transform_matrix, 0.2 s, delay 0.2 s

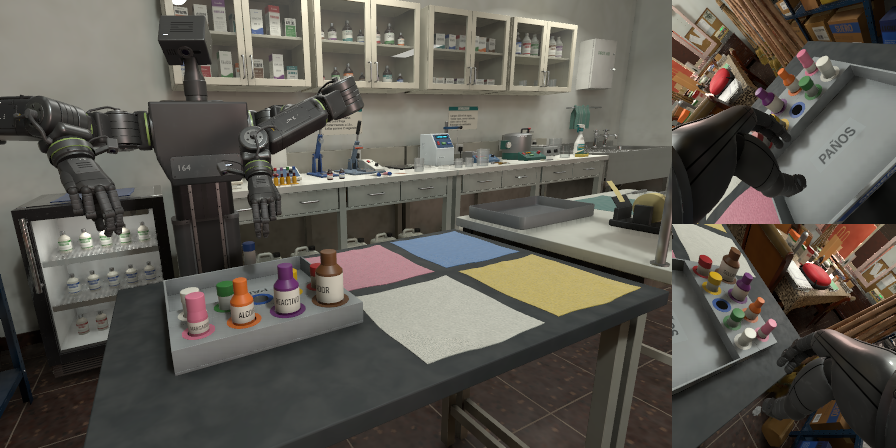R 570 -221 191, 0 1 -100, 91 42 0, 41, tips 12 12 105, 20 66 105, 5 66 105, -9 34 56, -18 33 50. L 505 52 132, 1 1 -100, -99 13 -1, 42, tips 13 -12 104, 20 -66 105, 6 -67 105, -8 -34 55, -18 -33 50. Base. Camera 1284 -128 327, -88 41 -23, 43 90 -4
right matrix: -0.422 0.907 0.000 0.570 0.907 0.422 0.008 -0.221 0.007 0.004 -1.000 0.191; gripper: 0.041; thumb: 0.012 0.012 0.105; index: 0.020 0.066 0.105; middle: 0.005 0.066 0.105; ring: -0.009 0.034 0.056; little: -0.018 0.033 0.050
left matrix: -0.129 -0.992 0.014 0.505 -0.992 0.129 0.007 0.052 -0.009 -0.013 -1.000 0.132; gripper: 0.042; thumb: 0.013 -0.012 0.104; index: 0.020 -0.066 0.105; middle: 0.006 -0.067 0.105; ring: -0.008 -0.034 0.055; little: -0.018 -0.033 0.050
base: 0.000 0.000 0.000

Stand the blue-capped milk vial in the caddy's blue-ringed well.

right matrix: -0.422 0.907 0.002 0.570 0.907 0.421 0.008 -0.221 0.006 0.005 -1.000 0.190; ring: -0.009 0.034 0.055; little: -0.018 0.033 0.049
left matrix: -0.214 -0.977 -0.003 0.420 -0.977 0.214 0.008 0.045 -0.007 0.005 -1.000 0.125
